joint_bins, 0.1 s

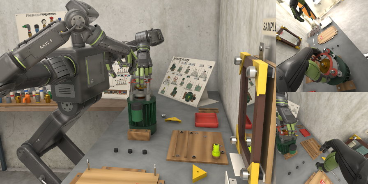R joints 118 84 -82 115 118 -74 6, 373 -283 345, 1 25 -97, 81 56 15, 43, tips 15 18 124, 24 75 125, 6 76 126, -10 40 66, -22 40 60. L joints 111 39 -90 127 100 -55 19, 329 5 242, 0 0 -100, -30 95 0, 73, tips 15 0 124, 24 -93 125, 6 -83 125, -10 -42 56, -22 -41 51. Torso joints 325. Base. Camera 723 -1034 487, -36 90 -25, 93 36 -5

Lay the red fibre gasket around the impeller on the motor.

128 128 128 128 128 128 128 113 128 128 128 128 128 128 128 128 128 128 128 128 128 128 128 127 128 128 128 129 128 126 153 128 128 128 128 128 128 128 128 128 128 128 128 128 128 128 128 128 128 128
